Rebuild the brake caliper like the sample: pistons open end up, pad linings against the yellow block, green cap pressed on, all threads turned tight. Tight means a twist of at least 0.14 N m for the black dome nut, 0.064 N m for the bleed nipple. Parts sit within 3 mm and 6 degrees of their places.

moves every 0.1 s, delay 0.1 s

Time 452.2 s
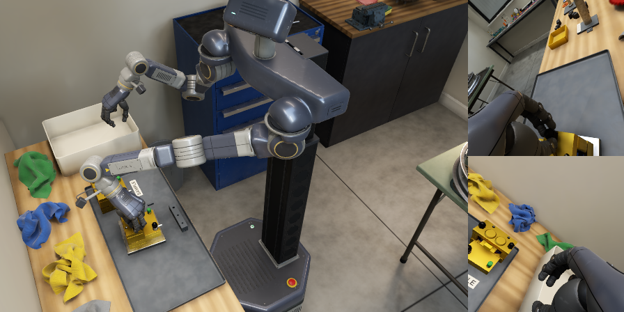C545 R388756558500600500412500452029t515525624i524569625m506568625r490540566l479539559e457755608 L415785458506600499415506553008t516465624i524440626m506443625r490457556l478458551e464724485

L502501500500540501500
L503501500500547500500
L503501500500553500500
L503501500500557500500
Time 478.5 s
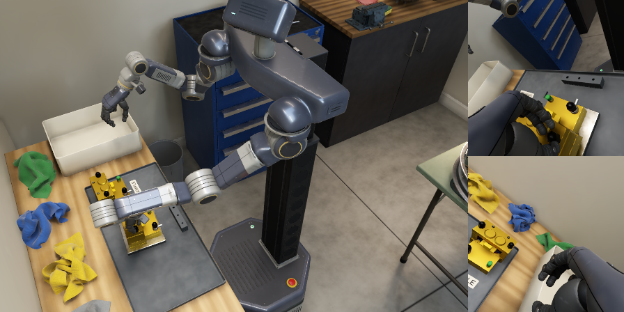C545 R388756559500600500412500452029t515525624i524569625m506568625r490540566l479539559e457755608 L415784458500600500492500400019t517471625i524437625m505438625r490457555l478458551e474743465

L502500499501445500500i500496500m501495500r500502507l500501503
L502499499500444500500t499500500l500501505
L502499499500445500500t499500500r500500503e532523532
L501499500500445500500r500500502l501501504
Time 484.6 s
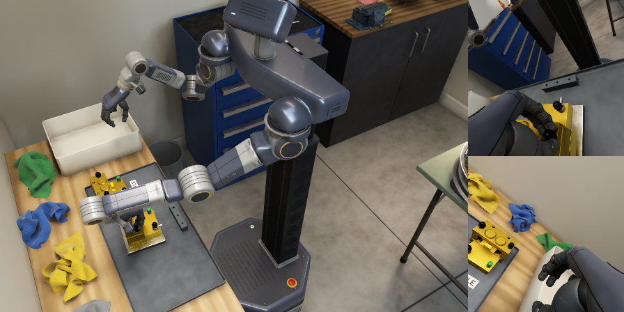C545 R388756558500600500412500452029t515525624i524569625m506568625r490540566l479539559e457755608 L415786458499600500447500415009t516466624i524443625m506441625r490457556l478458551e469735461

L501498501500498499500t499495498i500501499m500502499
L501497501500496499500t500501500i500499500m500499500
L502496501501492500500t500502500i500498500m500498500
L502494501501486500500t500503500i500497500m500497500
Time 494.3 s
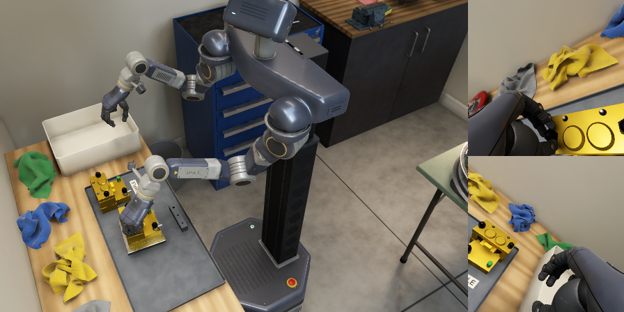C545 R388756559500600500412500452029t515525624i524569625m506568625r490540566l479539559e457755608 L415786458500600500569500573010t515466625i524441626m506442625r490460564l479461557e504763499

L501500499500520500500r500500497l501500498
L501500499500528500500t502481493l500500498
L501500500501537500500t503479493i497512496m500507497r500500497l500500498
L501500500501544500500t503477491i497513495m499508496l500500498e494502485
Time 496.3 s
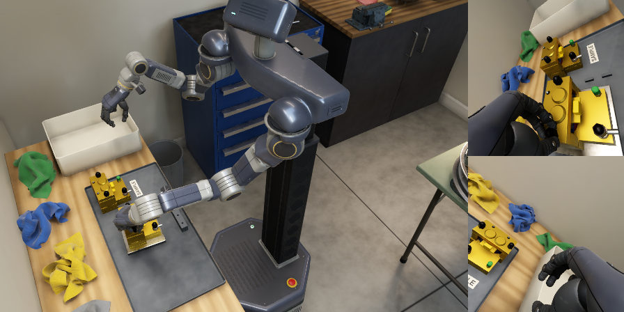C545 R388756558500600500412500452029t515525624i524569625m506568625r490540566l479539559e457755608 L415786457500600500581500441006t519465625i525441626m505445624r490457556l478458551e492761482

hold
hold
L501499502500505499500
L501499502500510499500t490473488m501506497
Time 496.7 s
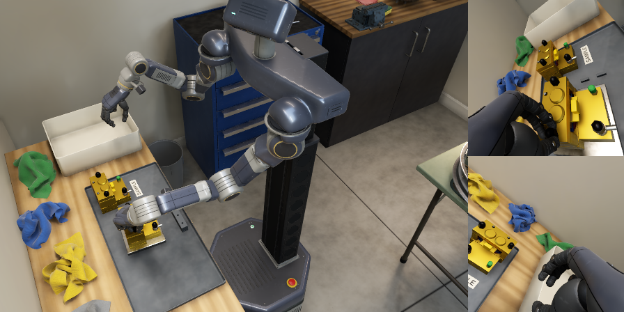C545 R388756558500600500412500452029t515525624i524569625m506568625r490540566l479539559e457755608 L415786457499600500577500437006t519465624i525441626m505445624r490457556l478458551e491760481

L501499502500514500500
L501499502500515500500
L502499502500510500500
Lt488472487
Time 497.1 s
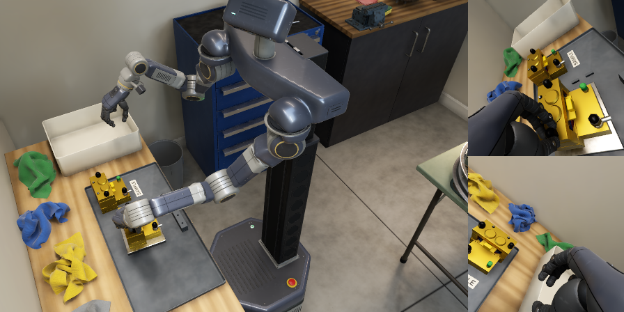C545 R388756558500600500412500452029t515525624i524569625m506568625r490540566l479539559e457755608 L415786457500600500565500424006t520465624i525441626m505446624r490457556l478458551e488758478

hold
hold
L503500503500504499500t501477491i494520492m500507497
L504500500500507499500t514486495i496514495m499510495
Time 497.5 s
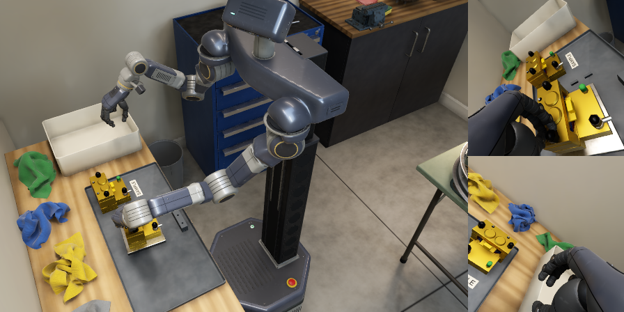C545 R388756559500600500412500452029t515525624i524569625m506568625r490540566l479539559e457755608 L414786458499600501562501422000t503448617i524446625m506444624r490457556l478458551e487757478

L504500497500509500500m499512494
L503500496500509500500i499512495m499513493
L504500497499506499500m499514493
Lt512489495
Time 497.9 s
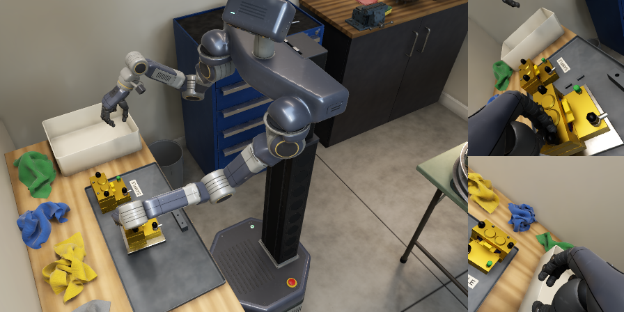C545 R388756559500600500412500452029t515525624i524569625m506568625r490540566l479539559e457755608 L414786459499600501551501414000t506447618i524447625m507442626r490457556l478458551e485756476

Lm499515492
hold
L504500496500499499500t512489496
Lt510498500i498506497m498509495r500501502l500501501
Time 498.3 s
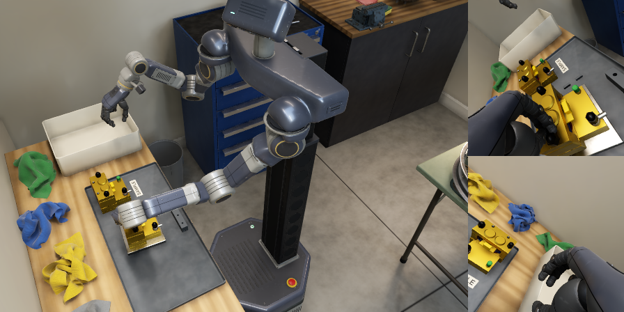C545 R388756559500600500412500452029t515525624i524569625m506568625r490540566l479539559e457755608 L414786459499600500550501414000t506446617i524447625m508442626r490457556l478458551e485756475

Lt507515505i500494500m499499498r500502506l501502505
L505501496t505527506i502486500m499491499r500504507l501502506
Lt505529507i501485500m500491499r500502508l501502507
Lt506533508i500489501
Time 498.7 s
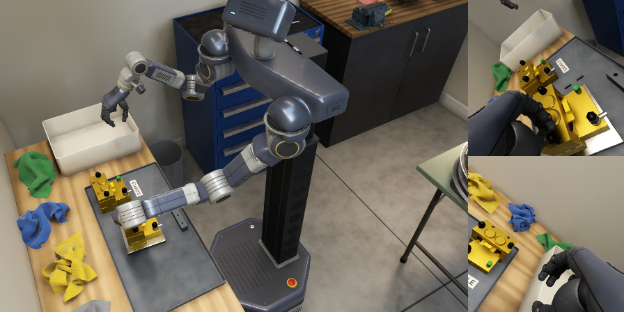C545 R388756559500600500412500452029t515525624i524569625m506568625r490540566l479539559e457755608 L414785459499600501551501414000t507450617i524438625m507437625r490460562l479460556e484755475

Lt510530506
Lt509512502l500500501
L502502500t503498500r500500501l500500501
L501498500t500492499
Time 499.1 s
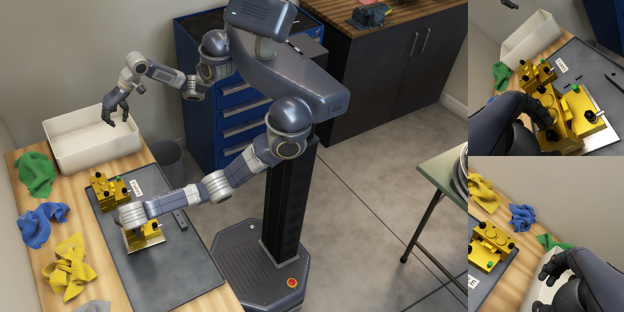C545 R388756558500600500412500452029t515525624i524569625m506568625r490540566l479539559e457755608 L415785458499600501551501414037t516483625i524432625m507431625r490460566l479461559e485755475

L501493500
L502488500
L502487500i500501500
hold
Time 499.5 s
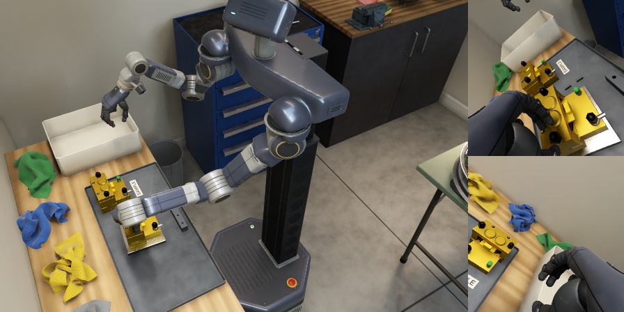C545 R388756558500600500412500452029t515525624i524569625m506568625r490540566l479539559e457755608 L415782458500600500551500414029t515475624i524431626m507431625r490460566l479461560e484755475

L501498500
hold
hold
L502499499500495500500
L502499499500490500500
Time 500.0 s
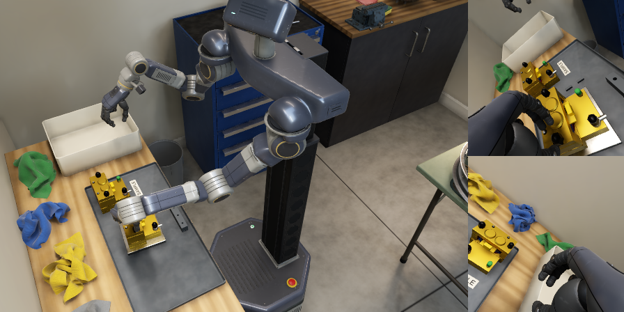C545 R388756558500600500412500452029t515525624i524569625m506568625r490540566l479539559e457755608 L415781458500600500551500414028t515475624i524432626m507431625r490460566l479461560e483754475

L502500500500482500500e508507512
L501500500500475500500
L501500500500466500500
L501501500500459500500
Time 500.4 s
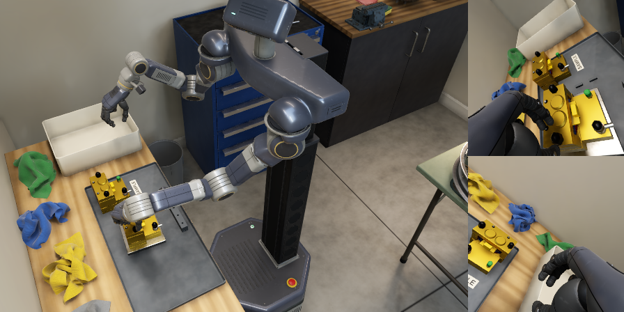C545 R388756558500600500412500452029t515525624i524569625m506568625r490540566l479539559e457755608 L415781458500600500572500431028t515475624i524432626m507431625r490460566l479461560e487757480

L502501500500456500500e527513523
L502501499499455500500
L501501499499455500500
L501501500500455500500
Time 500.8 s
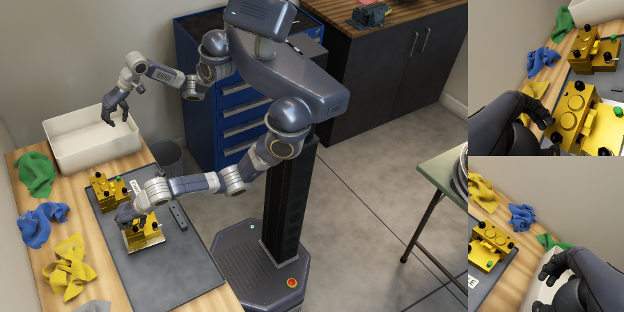C545 R388756558500600500412500452029t515525624i524569625m506568625r490540566l479539559e457755608 L415782458500600500599500489028t515475624i524432626m507431625r490460566l479461560e499763489

L501500500500458500500e508498518
L501500500500463500500
L501500500500472500500
L501501500500481500500
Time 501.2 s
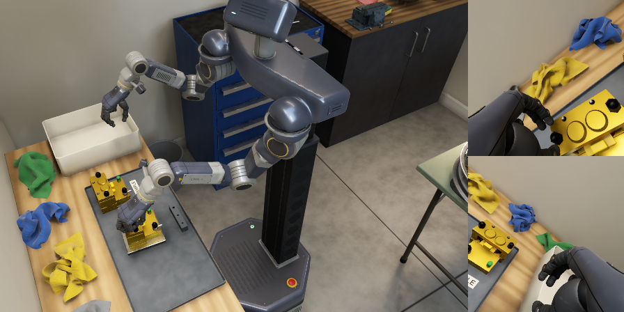C545 R388756558500600500412500452029t515525624i524569625m506568625r490540566l479539559e457754608 L415782458500600500586500550028t515475624i524432626m507431625r490460566l479461560e504763496

L501504500500490500500
L502508500
L502510500
L501508500
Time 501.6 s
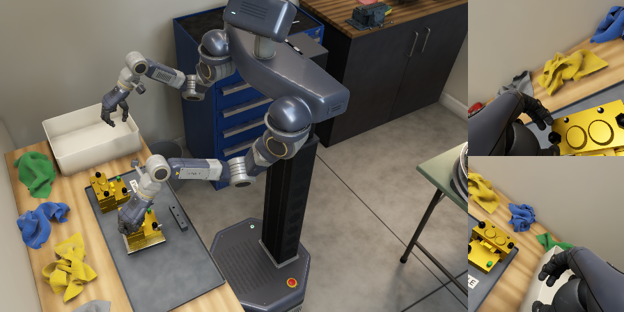C545 R388756558500600500412500452029t515525624i524569625m506568625r490540566l479539559e457755608 L415784458500600500576500565028t515475624i524432626m507431625r490460566l479461560e504763498

L501504500
hold
hold
hold
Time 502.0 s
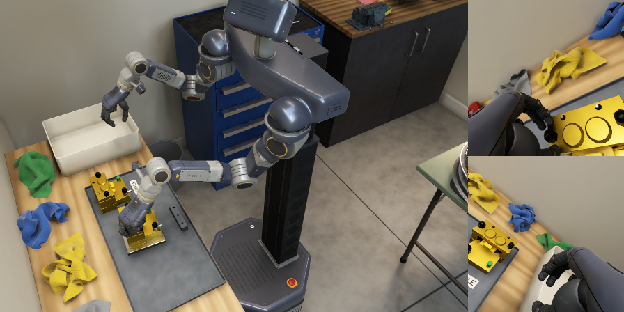C545 R388756558500600500412500452029t515525624i524569625m506568625r490540566l479539559e457755608 L415786458500600500576500565028t515475624i524432626m507431625r490460566l479461560e505764497

hold
hold
L501499499
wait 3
Lt500497500i500506500m500505500
hold
Lt500497500i500506499
Lt499497500i500506499m500505500
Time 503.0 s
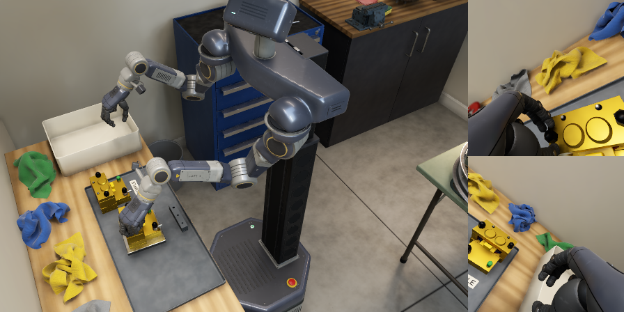C545 R388756558500600500412500452029t515525624i524569625m506568625r490540566l479539559e457755608 L415786458500600500576500565021t516473624i524437626m507435625r490460566l479461560e505764497

Lt499497500i500505500m500505500
Lt500497500m500505500
Lt500497500i500498500m500505500
Lt500496501m500503500
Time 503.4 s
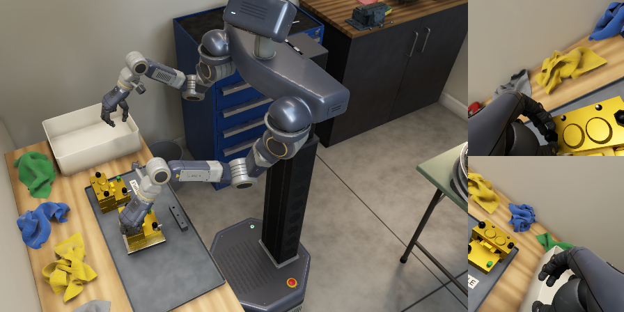C545 R388756558500600500412500452029t515525624i524569625m506568625r490540566l479539559e457755608 L415786458500600500576500565014t515470624i524441626m507440625r490460566l479461560e505764497

Lt500497499i499504499m499502499
Lt501488497i499509498m499506497r500500498l500500498
Lt501488496r500500497l501500497
Lt501486495i498509497m500507496
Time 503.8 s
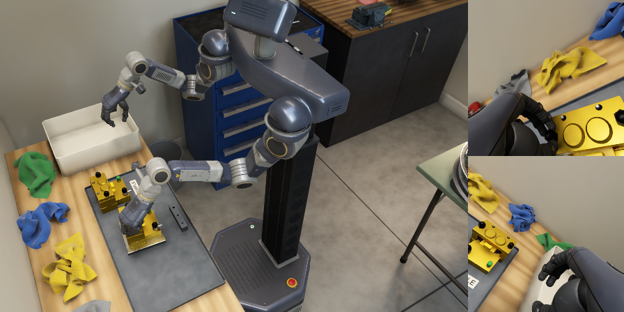C545 R388756558500600500412500452029t515525624i524569625m506568625r490540566l479539559e457755608 L415786458500600500576500565011t515468624i524441625m506442625r490460565l478461559e505764497

L501499500500503500500t502484494i498509497m500507497r500500497l501499497
L501499500500508500500t502483494i498510497r500500497
L501499500500517500500t502482494i498511497m500508497l501500498
L501499500500526501500t501482494r500500497l500500498
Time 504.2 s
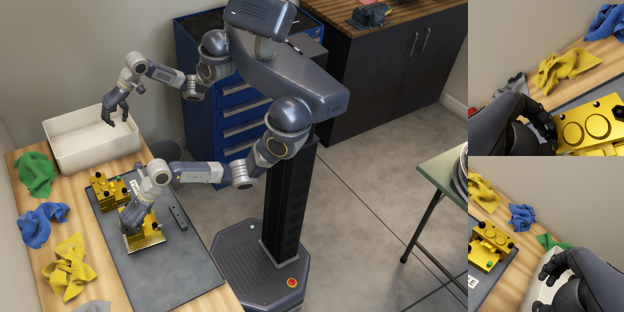C545 R388756558500600500412500452029t515525624i524569625m506568625r490540566l479539559e457755608 L415786458500600500582500558009t516467624i524442626m506443625r490460562l479460555e505764497

L501499500500529501500i497511496l500500498e499503491
L501499501501525500500t498481493i497512495r500499497l500500498
L500499502501517500500t496478492i497514494m500508496l500499498
Lt494476490i497516493m500508495r500499498
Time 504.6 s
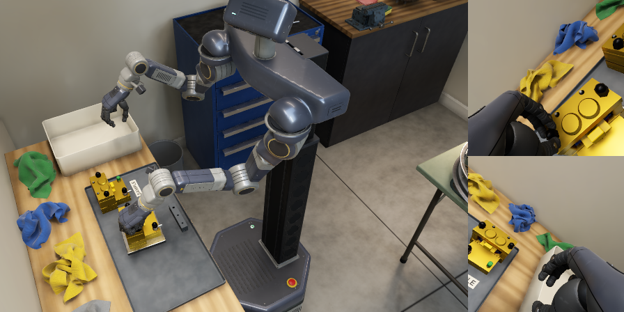C545 R388756558500600500412500452029t515525624i524569625m506568625r490540566l479539559e457755608 L415786457500600500597500523008t521467624i524441626m506445624r490460559l479460553e505765493

L501499502500502500500t493474489
Lr500499499l500499499
Lt492475489
L500498502500502501500
L500498502500506501500t491476490m500508496r499499499
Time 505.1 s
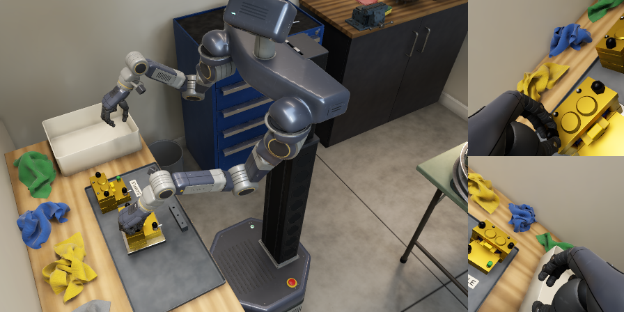C545 R388756558500600500412500452029t515525624i524569625m506568625r490540566l479539559e457755608 L415786457500600500598500520007t521466624i526442626m506445624r490459557l478459551e505766492

L500498502501510500500
L500498503501512500500t490476489r499499499
L500498503500511500500
Lt487475489m500506497r500499499
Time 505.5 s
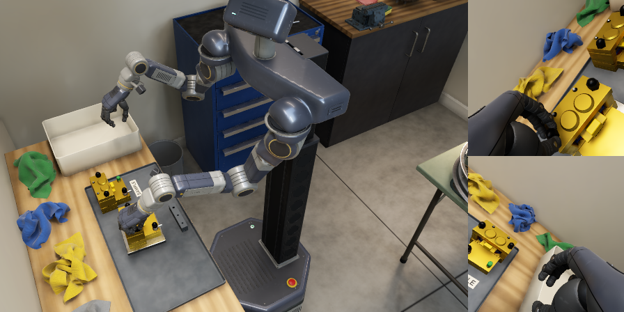C545 R388756558500600500412500452029t515525624i524569625m506568625r490540566l479539559e457755608 L415786457500600500600500508007t522466624i526442626m506446624r490458556l478458551e504766490

hold
hold
Lt494488496i497509497m500503498
Lt501500500i500501500m500501500
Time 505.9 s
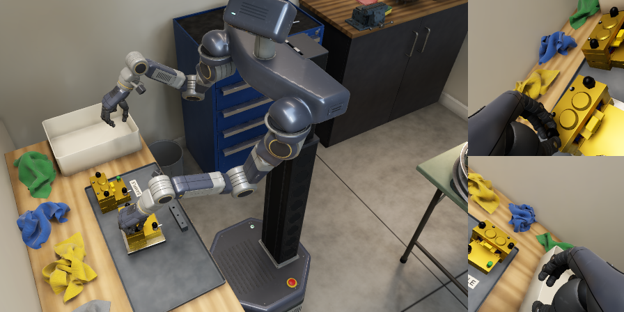C545 R388756558500600500412500452029t515525624i524569625m506568625r490540566l479539559e457755608 L415786457500600499600500503007t521466624i526441626m506446624r490457556l478458551e503765490

Lt510503501i500499500m500498500
Lt510504500i500497500m500497500
Lt506503500i500496500m500496500
Lt501506500i500491500m500489500r500502502l500501502
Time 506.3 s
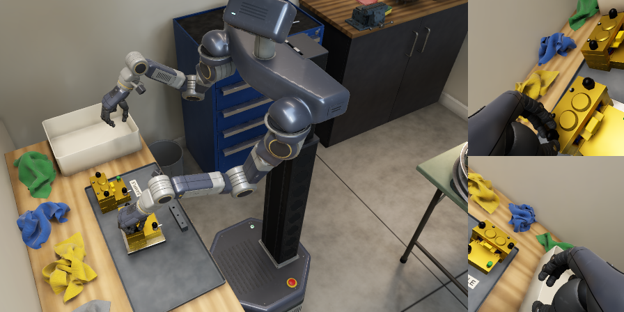C545 R388756558500600500412500452029t515525624i524569625m506568625r490540566l479539559e457755608 L415786458500600500600500502013t519470624i525440626m506444625r490457556l478458551e503765490

Lt497506500i499493499m500487500r500503504l501503503
Lt495504500r500502506l501502505
Lt495501501i499498500m500496501
L502500499t496500500r500500503
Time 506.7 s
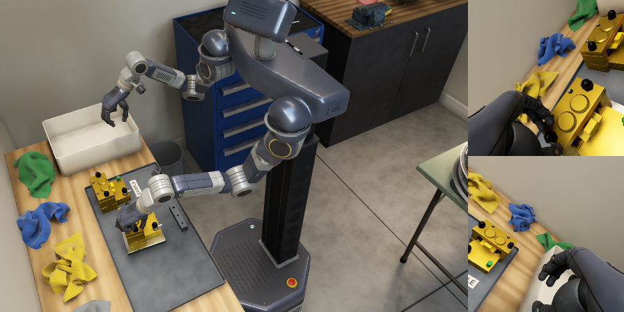C545 R388756559500600500412500452029t515525624i524569625m506568625r490540566l479539559e457755608 L415786458500600500600500502028t519475624i525432625m506431625r490460560l479461554e503765490

L502500499500497500500m500502500r500500502l500500502
L501499499500493500500r500500502
L501499500500487500500r500500502l500500502
L502499500500480500500r500500502
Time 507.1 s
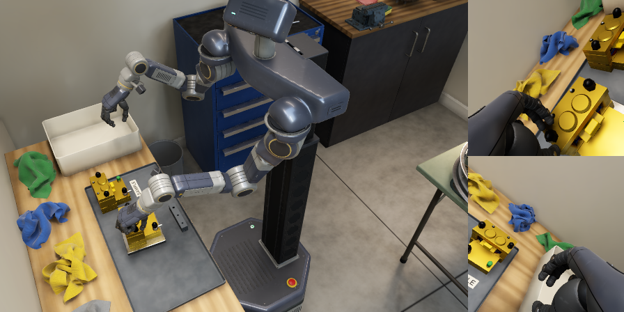C545 R388756558500600500412500452029t515525624i524569625m506568625r490540566l479539559e457755608 L415786458500600500600500508028t515475624i524431626m506432625r490460563l478461557e503765490

L502499499500473500500r500500502l501500502
L501499499500468500500r500500502e501496515
L501500500500470501500
L501500501500477501500
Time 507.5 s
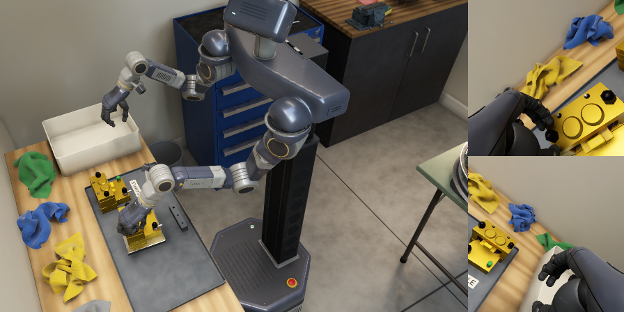C545 R388756558500600500412500452029t515525624i524569625m506568625r490540566l479539559e457755608 L415786458500600500589500545028t515475624i524431626m506432625r490460566l479461559e505765495

L501499500500486500500
hold
L502500499500499500500
hold
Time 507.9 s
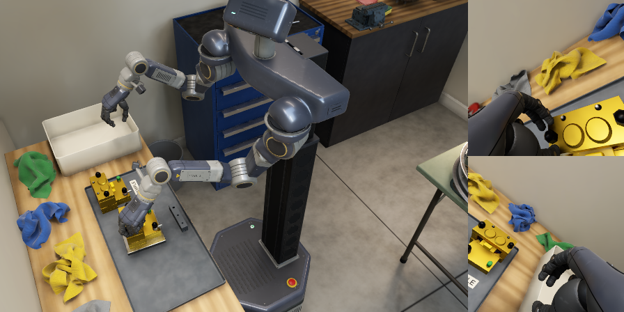C545 R388756558500600500412500452029t515525624i524569625m506568625r490540566l479539559e457755608 L415786458500600500576500565028t515475624i524431626m506432625r490460566l479461560e505764497

hold
Lt500497501i499506500m500504501
hold
Lt500496500i500506499m500505500
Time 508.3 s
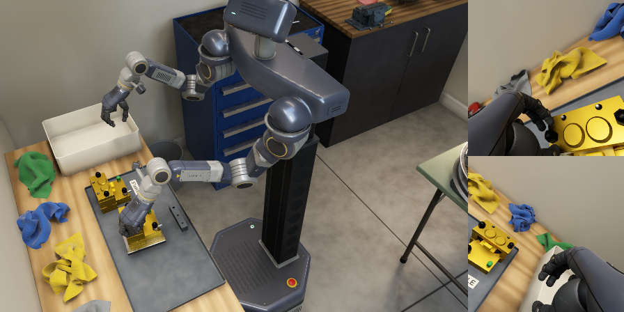C545 R388756558500600500412500452029t515525624i524569625m506568625r490540566l479539559e457755608 L415786458500600500576500565025t515474624i524434626m506434625r490460566l479461560e505764497

Lt500494500i500506500m500506500
Li500506500m500506500
Lt500496500m500505500
Lt499500500i500501500m500506500
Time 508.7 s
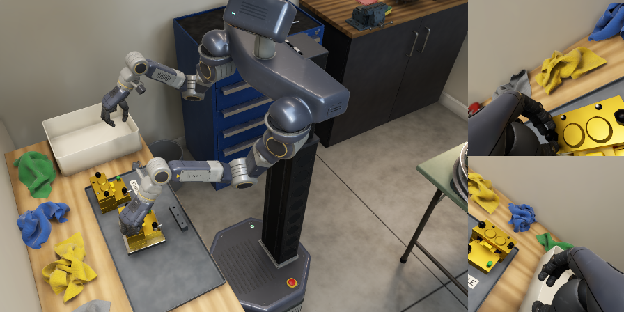C545 R388756558500600500412500452029t515525624i524569625m506568625r490540566l479539559e457755608 L415786458500600500576500565014t515469625i524440626m506440626r490460566l479461560e505764497

Li500500499m500506499
Lt501489497i499507498m500505498r500500499l500500499
Lt502479493i498512496m500506495r500500497l500500497
L501499501500502500500t502478492i498513496m500507495
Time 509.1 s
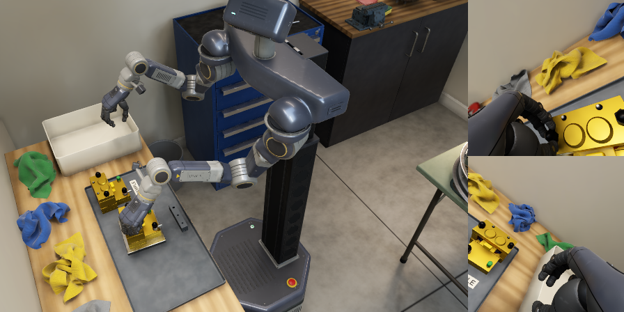C545 R388756558500600500412500452029t515525624i524569625m506568625r490540566l479539559e457755608 L415786458500600500576500565010t515468625i524441626m506444626r490460566l479461559e505764497

L501499500500505500500r500500497
L500499500500511500500t502480493m500508497r500500497l501499497
L500499500500516500500
L500499500500521501500t501477492i496513495m500509496r500500497
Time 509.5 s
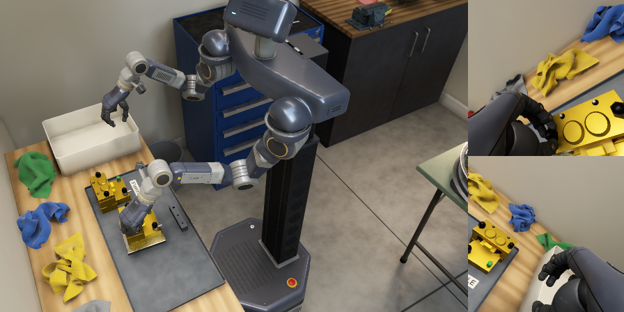C545 R388756558500600500412500452029t515525624i524569625m506568625r490540566l479539559e457755608 L415786458500600500583500555008t517466624i525442626m506444625r490460562l479460556e505764496

L500499501501525501500t501475490i496515494m499509495r500500497l500500498
L500499501501524500500t500472488i496516494m499509495l500500498e496500494
L500499502500518500500t498472488i496517493r500499497l500500498
L500499501500511501500t497473488l500499498
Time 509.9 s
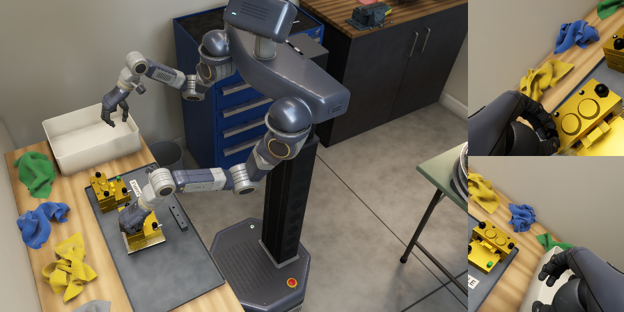C545 R388756558500600500412500452029t515525624i524569625m506568625r490540566l479539559e457755608 L415786457500600500597500524006t520465624i524441626m505447624r490460559l479460553e505765493

Lt496473489i497518493m501506497
hold
Lt494474489r500499499l500499499
L500499502500501500500
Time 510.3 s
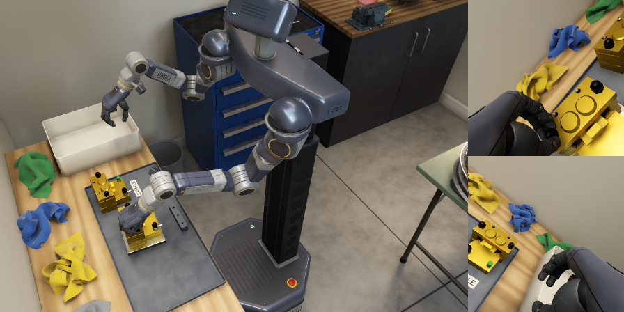C545 R388756558500600500412500452029t515525624i524569625m506568625r490540566l479539559e457755608 L415786457500600500598500518006t521465624i525441626m506447624r490459557l478459551e505766492

Lt492473488i495517493
Lm500505497r499498499
L500499502500502500500
L500499502500505500500
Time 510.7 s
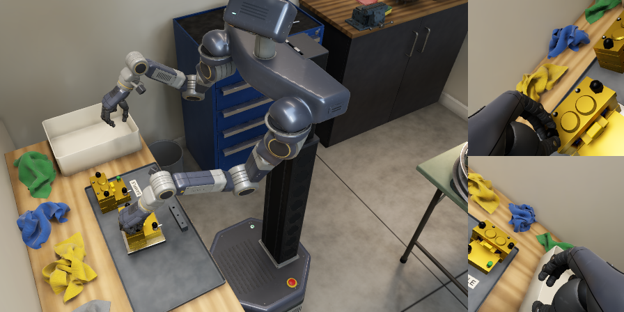C545 R388756558500600500412500452029t515525624i524569625m506568625r490540566l479539559e457755608 L415786457500600500598500517006t521465624i524441626m505447624r490457556l478458551e505766492

L500499502500509500500t491474488
L500499502501512500500
L500499502501510500500t489474488
hold
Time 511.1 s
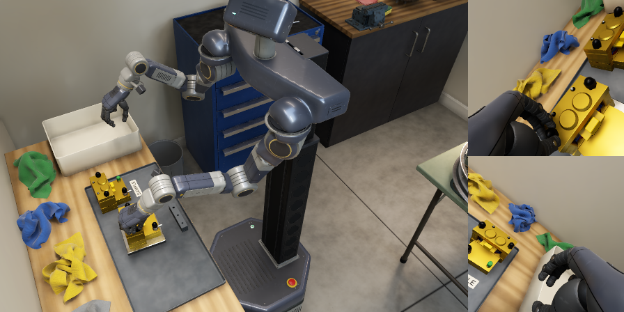C545 R388756558500600500412500452029t515525624i524569625m506568625r490540566l479539559e457755608 L415786457500600500600500505006t522465624i524440626m505448624r490457556l478458551e504765490

L500499502500502500500
Lt487474488i497519492m501503498
hold
Lt494487496i498510497m500502499
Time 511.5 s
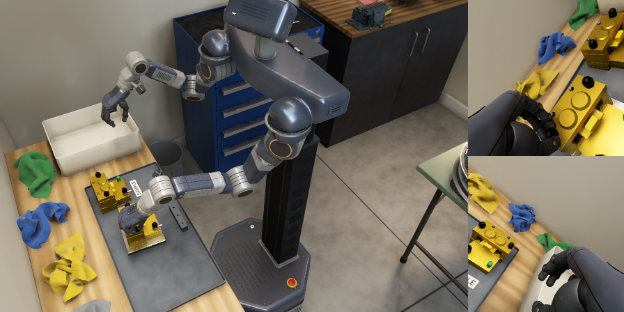C545 R388756558500600500412500452029t515525624i524569625m506568625r490540566l479539559e457755608 L416786457500600500600500502006t521465624i525440626m505448624r490457556l478458551e503765490

L499499503t502500500i499500500m499500500
Lt513506502i498498500m500498500
Lt513507501i500496500m500496500
Lt509503500i499495500m500495500
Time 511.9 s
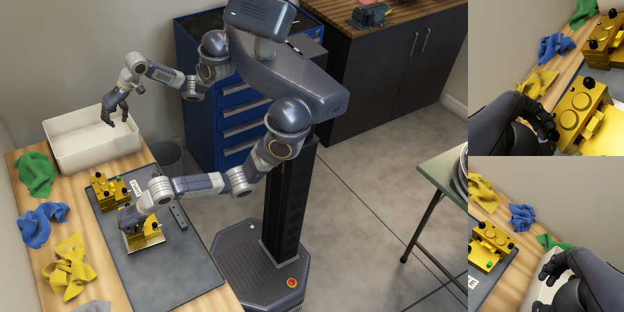C545 R388756558500600500412500452029t515525624i524569625m506568625r490540566l479539559e457755608 L415786457500600500600500502010t516468624i524439626m505447624r490457556l478458551e503765490

Lt503506500i500492500m500490501r500501502l500501501
Lt499508500m500487501r501504504l501503503
Lt496505500i500496499m501487501r500501505l500501504
Lt496502500m501494500r500501503l501501503
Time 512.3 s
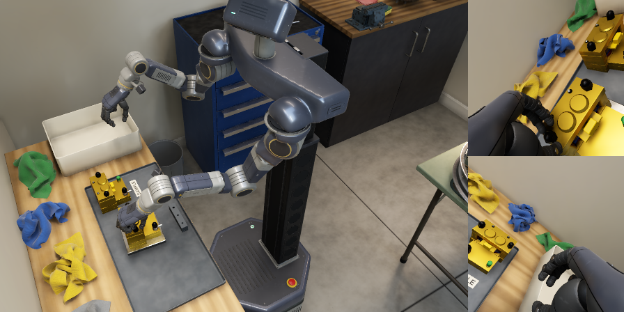C545 R388756559500600500412500452029t515525624i524569625m506568625r490540566l479539559e457755608 L415786458500600500600500501027t520475624i524432626m505434625r490459558l478460553e503765490

Lt497499500m501499500r500500506l501500506
L502496499t498499500m500502500
L502489499r500501505
L506484496500499500500i500501500r500500502
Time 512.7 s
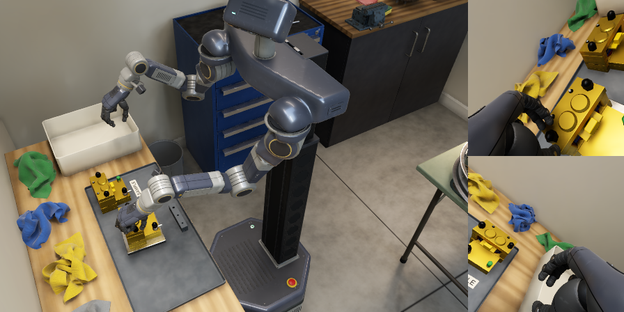C545 R388756558500600500412500452029t515525624i524569625m506568625r490540566l479539559e457755608 L415785458500600500600500502029t516475624i524431625m506431625r490460565l479461559e503765490

L515482490500496500500
L527483481500493500500
L538488473500490500500e512506497
L546493467500487500500e517509495
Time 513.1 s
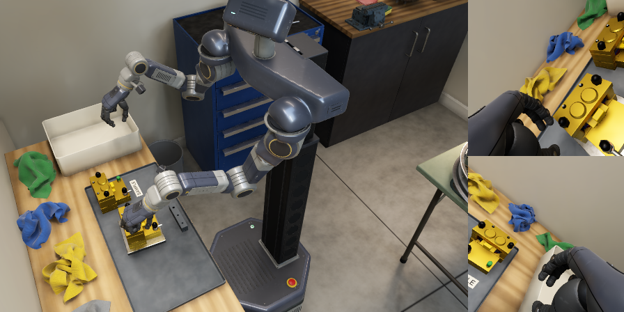C545 R388756558500600500412500452029t515525624i524569625m506568625r490540566l479539559e457755608 L423778452500600500600500510028t515475624i524432625m506432625r490460566l479461559e503765489

L549495465500486500500e520510492
L551496463500486500500e520509490
L551497463500486500500e519507490
L547497466501487499500e515505490
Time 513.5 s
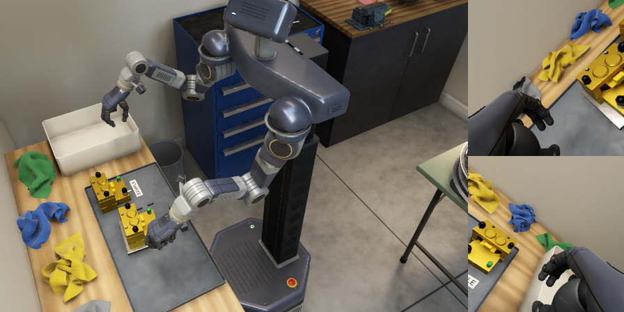C545 R388756558500600500412500452029t515525624i524569625m506568625r490540566l479539559e457755608 L445776436499600500595501531028t515475624i524432625m506432625r490460566l479461559e512770486

L542497470501488499500e511503492
L534498476500491500500e507503495
L523499484499494500500e503502497
L513499491500496499500e500500498
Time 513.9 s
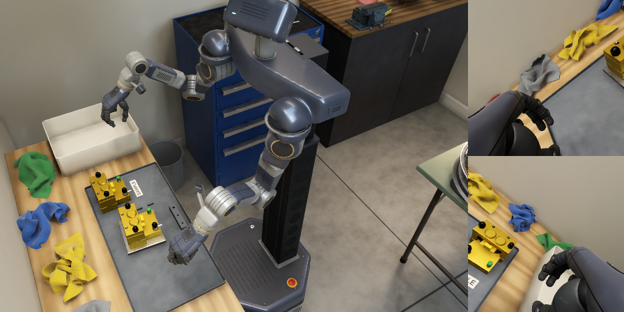C545 R388756558500600500412500452029t515525624i524569625m506568625r490540566l479539559e457755608 L461775424499600500589500546028t515475624i524432625m506432625r490460566l479461559e518772482

L506499496e499499499
L502500499500500500500e499500500
hold
hold
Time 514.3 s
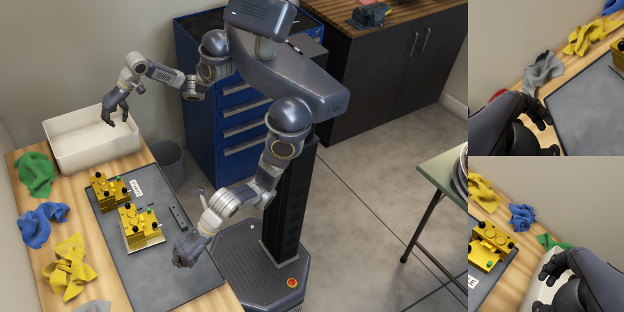C545 R388756558500600500412500452029t515525624i524569625m506568625r490540566l479539559e457755608 L463775422500600500588500548028t515475624i524432625m506432625r490460566l479461559e518772482

hold
hold
hold
hold
